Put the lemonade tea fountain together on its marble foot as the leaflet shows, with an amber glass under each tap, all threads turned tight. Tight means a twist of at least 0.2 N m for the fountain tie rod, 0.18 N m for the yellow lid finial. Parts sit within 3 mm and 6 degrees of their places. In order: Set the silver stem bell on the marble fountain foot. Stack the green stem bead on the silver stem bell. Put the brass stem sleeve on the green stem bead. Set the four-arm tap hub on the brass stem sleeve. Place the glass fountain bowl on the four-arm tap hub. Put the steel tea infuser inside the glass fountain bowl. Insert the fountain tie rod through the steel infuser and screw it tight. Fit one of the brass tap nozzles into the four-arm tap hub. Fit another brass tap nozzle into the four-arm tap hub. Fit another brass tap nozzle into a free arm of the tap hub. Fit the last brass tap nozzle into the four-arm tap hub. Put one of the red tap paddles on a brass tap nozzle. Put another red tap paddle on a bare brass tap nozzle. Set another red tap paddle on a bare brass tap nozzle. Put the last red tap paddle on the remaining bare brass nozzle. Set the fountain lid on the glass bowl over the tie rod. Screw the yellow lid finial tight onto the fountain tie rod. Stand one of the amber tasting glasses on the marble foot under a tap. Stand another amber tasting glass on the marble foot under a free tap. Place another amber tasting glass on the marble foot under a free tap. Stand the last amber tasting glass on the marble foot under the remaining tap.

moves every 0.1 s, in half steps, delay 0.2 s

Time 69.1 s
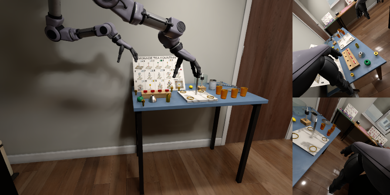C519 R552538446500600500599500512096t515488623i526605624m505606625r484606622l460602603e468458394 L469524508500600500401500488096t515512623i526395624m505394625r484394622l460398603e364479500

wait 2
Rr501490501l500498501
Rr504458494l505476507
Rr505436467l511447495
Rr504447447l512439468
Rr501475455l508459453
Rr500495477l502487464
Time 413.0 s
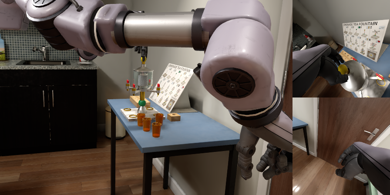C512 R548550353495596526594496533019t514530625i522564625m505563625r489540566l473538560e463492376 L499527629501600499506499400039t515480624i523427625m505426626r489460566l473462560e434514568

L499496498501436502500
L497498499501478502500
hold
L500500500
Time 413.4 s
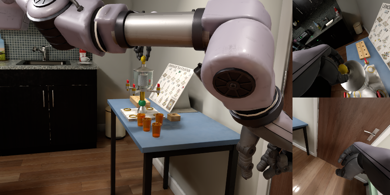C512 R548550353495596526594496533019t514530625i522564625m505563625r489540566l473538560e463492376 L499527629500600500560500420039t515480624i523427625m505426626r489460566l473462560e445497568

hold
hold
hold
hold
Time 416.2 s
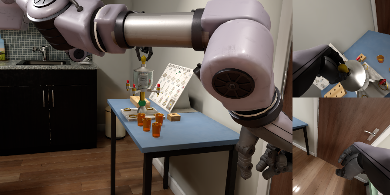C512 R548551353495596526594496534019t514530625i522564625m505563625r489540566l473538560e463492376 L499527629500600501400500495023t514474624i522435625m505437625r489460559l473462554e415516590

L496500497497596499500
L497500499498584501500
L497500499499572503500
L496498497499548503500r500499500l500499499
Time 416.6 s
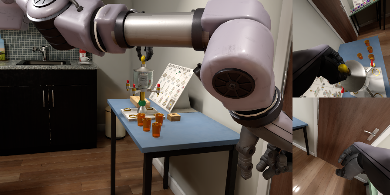C512 R548550353495596526594496533019t514530625i522564625m505563625r489540566l473538560e463492376 L499527629501600501424500566023t514474624i522436625m505437625r488458556l473461552e424501596

hold
hold
hold
L500500500500500500500t504482495
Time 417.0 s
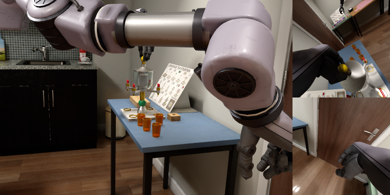C512 R548550353495596526594496534019t514530625i522564625m505563625r489540566l473538560e463492376 L499527628501600500452500588023t514474624i522436625m505437625r488457556l472460551e433486595

hold
hold
hold
L500500500500500500500
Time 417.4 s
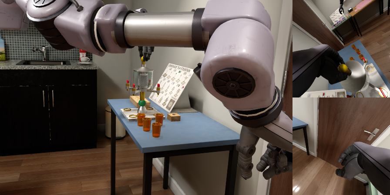C512 R548550353495596526594496534019t514530625i522564625m505563625r489540566l473538560e463492376 L499527628501600500452500588023t515474624i522436625m505437625r488457556l472460551e434485595

hold
hold
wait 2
L497500499500498500500t502491498i500505498m500504498
L497500499499496503500t499500500i500501500m500501500
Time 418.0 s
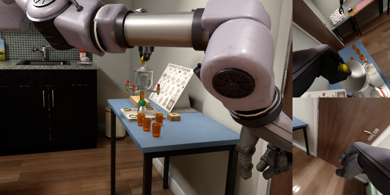C512 R548550353495596526594496534019t514530625i522564625m505563625r489540566l473538560e463492376 L499527628501600500452500588023t515474624i522436625m505437625r488457556l472460551e434485595

Lt500501500i500499500m500499500
hold
L497500499500498500500t501500500i500499500m500499500
L498500501500492500500t501501500i500499500m500499500
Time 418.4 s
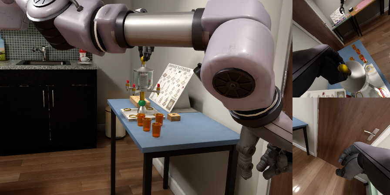C512 R548550353495596526594496533019t514530625i522564625m505563625r489540566l473538560e463492376 L499527628500600500451500587026t514476624i522435626m505436626r488457556l472460551e434486595

L500500500500468500500t501505500i500495500m500495500
L500500500500442500500t501506500i501493500m500490499r500502504l500501504
L499502498500426500500t500504500r500503506l501503505
L500502500500410500500t500501500m500495500r500502508l501502506
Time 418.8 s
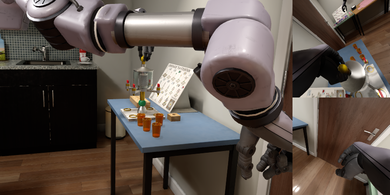C512 R548550353495596526594496533019t514530625i522564625m505563625r489540566l473538560e463492376 L499527629500600500443500582029t515478624i522433626m505434626r488457556l472460551e431491596

L502500499499396498500t500498500l500501505
L500500500499386498500m500501500r500500504l500500504
L502500499499386498500m500501500
L504500500499386498500
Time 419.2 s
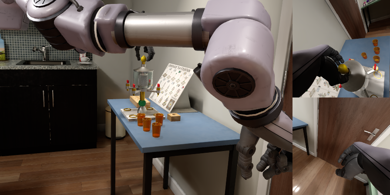C512 R548550353495596526594496534019t514530625i522564625m505563625r489540566l473538560e463492376 L498527629499600500405499532040t515481624i523427626m505426625r489460564l473462557e417509594

L503500501500386500500r500500501
L501500502501386502500
L500500500501386502500
L500500500501388502500
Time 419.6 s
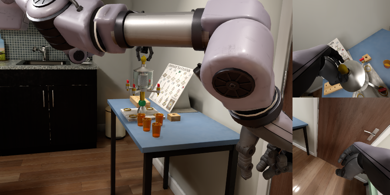C512 R548550353495596526594496533019t514530625i522564625m505563625r489540566l473538560e463492376 L499527629501600499412500452038t515480624i523427626m505427625r489460566l473462559e417520582

L500500500501388502500
L502498499499386503500
L502498499499386503500
L502498499500386504500
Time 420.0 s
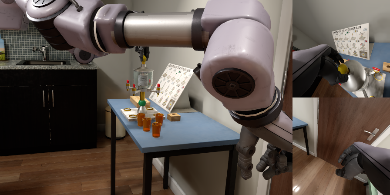C512 R548550353495596526594496534019t514530625i522564625m505563625r489540566l473538560e463492376 L498527629501600499475500403038t515480624i523427626m505427625r489460566l473462559e430518569

L500498500500396504500
L499496498501436502500
hold
L497502499500496500500
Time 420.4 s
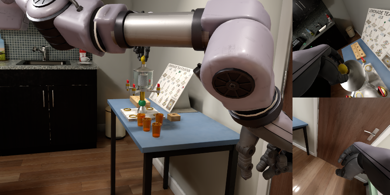C512 R548550353495596526594496533019t514530625i522564625m505563625r489540566l473538560e463492376 L499527629500600500552499415038t515480624i523427626m505427625r489460566l473462559e444501568

L500500500
hold
Lt500498500i500503500m500502500
L502500499498502501500t500495500i499506500m500505500
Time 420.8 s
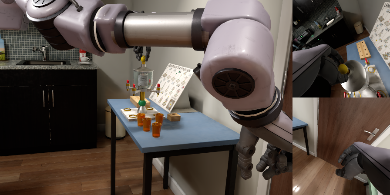C512 R548550353495596526594496534019t514530625i522564625m505563625r489540566l473538560e463492376 L498527629501600500561500420038t515480624i523427626m505427625r489460566l473462559e445498568

hold
L501500502500502500500t500496500i499506500m500505500
Lt500496500i499506500m500505500
L500500500500502500500t500501500i499506500m500505500
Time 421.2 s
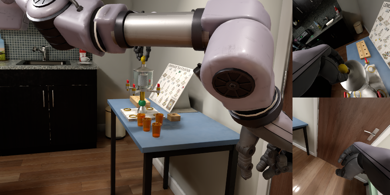C512 R548550353495596526594496534019t514530625i522564625m505563625r489540566l473538560e463492376 L498527629500600499560499420030t515476624i522432626m505430625r489460566l473462559e445497568

L500500500500512500500i500501500m500505500
L502502499500548500500t500498500i500504499m500501500
L502502499500586500500t500489498i499506498m500503499r500500499l500500499
L501502497500606500500t501484496i499510497m500506497r500500497l500500497
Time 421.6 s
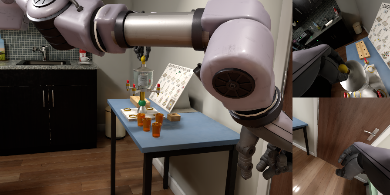C512 R548550353495596526594496534019t514530625i522564625m505563625r489540566l473538560e463492376 L498527629500600500557500418027t515477625i522435626m505435626r489460566l473462559e445499568

L500500500500612500500t501480494i499512496m500509496
L500500500500614500500r500500497
L500500500500614500500r500500497l500500498
L500500500500614500500l500500498
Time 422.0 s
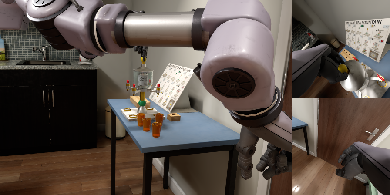C512 R548550353495596526594496534019t514530625i522564625m505563625r489540566l473538560e463492376 L499527629500600499491499400023t515474624i522436626m505436625r489460564l473462557e433515567

L500498500499614498500r500500497l500500498
L499498498499614498500r500500497l500499498
L499500498499614498500
L500500500497614499500r500499497l500499498
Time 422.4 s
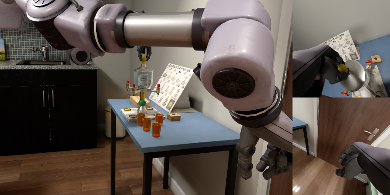C512 R548550353495596526594496534019t514530625i522564625m505563625r489540566l473538560e463492376 L499527629499600500421499439023t515474624i522436625m505436625r489460561l473462555e421520578

L498498501497614499500
L498498501497616499500
L498498501497612499500t502481495r500499499l500499498
L499498503498594501500
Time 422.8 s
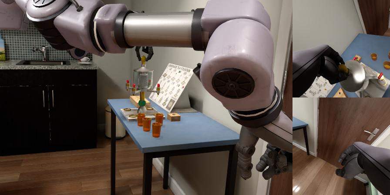C512 R548550353495596526594496534019t514530625i522564625m505563625r489540566l473538560e463492376 L499527628500600501401499516023t515474624i522436625m505436625r488459557l473461553e416513592

L501498502498578501500
L500498500498568501500
L500498500498548501500
hold
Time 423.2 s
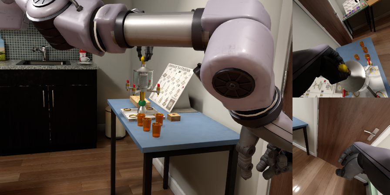C512 R548550353495596526594496534019t514530625i522564625m505563625r489540566l473538560e463492376 L498527628500600500434500575023t516474624i522436625m505436625r488458556l472460551e427496596

hold
hold
L500498500t500484496i499510497m500506498r500499500
Lt500493499i500504499m500503499
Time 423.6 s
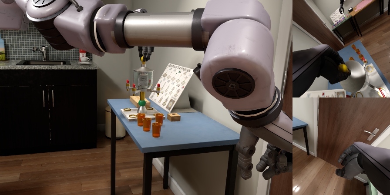C512 R548550353495596526594496534019t514530625i522564625m505563625r489540566l473538560e463492376 L498527628500600500451500587023t516474624i522436625m505436625r488458556l472460551e434485595

Lt500501500i500499500m500499500r500501500
L500498500500498500500r500501500
Li500499500m500499500
L500500500500492500500t500500499m500499500
L501500502500468500500t500502500i500498500m500498500
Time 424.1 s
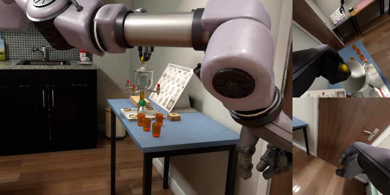C512 R548550353495596526594496534019t514530625i522564625m505563625r489540566l473538560e463492376 L498527628500600500451500587027t516476624i522434626m505435625r488458556l472460551e433486595

L500502500500442500500t500506500i501493500m500493500r500500502l500501502
L499502498498426501500t499506500i501491499m500493500r500501505l500501504
L499500498498410501500t499503500i501494499r500501506l500501504
L502500499500394500500t499499500i500498500r500501506l500501505
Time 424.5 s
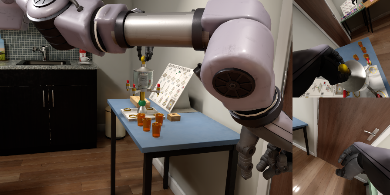C512 R548550353495596526594496534019t514530625i522564625m505563625r489540566l473538560e463492376 L498527629500600501428500570034t516480624i523430626m505431625r488458557l472461552e427496596

L499502498500388500500r500501505l500501505
L502500499499386498500
L503498501499384498500r500500502
L503500501500386500500r500500501l500500501
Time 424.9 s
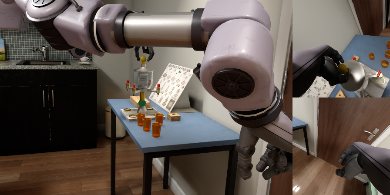C512 R548551353495596526594496533019t514530625i522564625m505563625r489540566l473538560e463492376 L498527628499600500400499502039t515480624i523426625m505427625r489460564l473462558e415513592

L501500502501386502500
L501500502501384502500
L500500500501386502500
L502500499502386504500
